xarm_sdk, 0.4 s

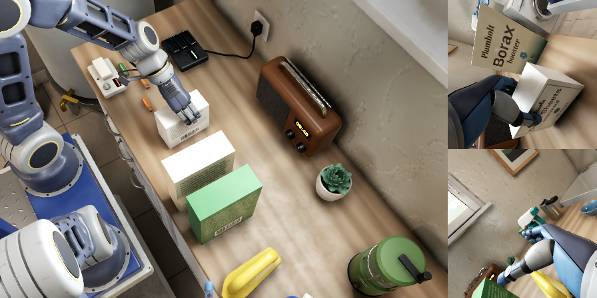R 403 -402 243, 81 57 9, 58 -81 -10, 81, tips 13 -10 103, 18 89 104, 3 90 105, -11 90 102. L 558 57 103, 30 1 -95, 0 100 1, 54, tips 13 -6 105, 18 -73 105, 3 -73 105, -11 -73 102. Camera 322 -438 964, 27 36 -89, 84 -55 4
right.set_servo_cartesian([402.7, -402.0, 242.9, -47.1, -82.1, -97.4])
right.set_gripper_position(850)
right.move_thumb(12.5, -10.3, 103.3)
right.move_index(17.8, 89.0, 104.3)
right.move_middle(3.3, 89.6, 105.3)
right.move_ring(-10.6, 89.9, 102.2)
left.set_servo_cartesian([558.0, 57.5, 102.7, 179.6, 17.4, 179.9])
left.set_gripper_position(573)
left.move_thumb(13.2, -6.3, 104.6)
left.move_index(17.7, -73.3, 105.4)
left.move_middle(3.2, -73.1, 105.1)
left.move_ring(-10.8, -73.0, 102.2)

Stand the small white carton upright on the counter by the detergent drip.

right.set_servo_cartesian([402.6, -402.3, 242.9, -46.6, -82.1, -97.9])
left.set_servo_cartesian([558.1, 57.2, 131.7, 179.6, 17.4, 179.9])
left.set_gripper_position(420)
left.move_thumb(13.0, -23.1, 102.8)
left.move_index(17.6, -63.5, 105.5)
left.move_middle(3.3, -66.8, 104.4)
left.move_ring(-10.7, -70.9, 102.2)
